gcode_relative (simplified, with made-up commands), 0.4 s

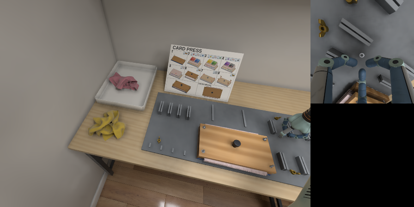R 528 -353 52, -1 -1 -100, -100 -8 1, 21, tips 0 -21 132, 15 9 132, -15 9 132. Base. Camera 44 228 738, 60 14 -79, 23 -97 0

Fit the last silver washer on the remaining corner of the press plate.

G91 G1 X-0.2 Y-0.7 Z-26.6 A0.0 B0.0 C0.0 S23.2
M100 (thumb) 0.0 -0.4 1.9
M100 (index) 4.6 2.3 2.3
M100 (middle) -4.7 2.4 2.5
